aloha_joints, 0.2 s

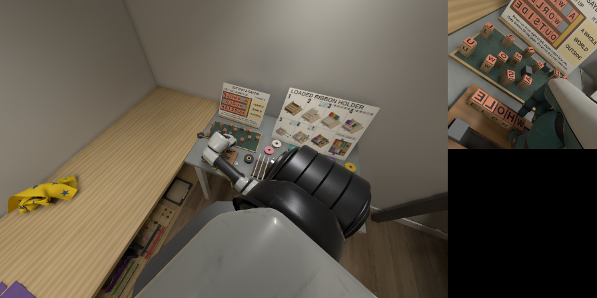R joints -2 12 96 -23 -80 71, 385 -397 41, 0 0 -100, 39 -92 0, 13, tips 15 27 124, 15 67 126, 6 43 71, -10 40 62, -22 40 55. Torso joints 446. Base. Head -44 55. Camera 42 -54 737, 41 -40 -82, -70 -71 0
[-0.039, 0.216, 1.668, -0.394, -1.395, 1.233, 0.14, 0.015, 0.027, 0.124, 0.015, 0.067, 0.126, 0.006, 0.043, 0.071, -0.010, 0.040, 0.062, -0.022, 0.040, 0.055, 0.446, 0.000, 0.000, 0.000, -0.775, 0.966]

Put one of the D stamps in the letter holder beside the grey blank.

[-0.038, 0.234, 1.730, -0.371, -1.449, 1.204, 0.14, 0.015, 0.027, 0.124, 0.015, 0.067, 0.126, 0.006, 0.043, 0.073, -0.010, 0.040, 0.063, -0.021, 0.040, 0.059, 0.446, 0.000, 0.000, 0.000, -0.772, 0.965]
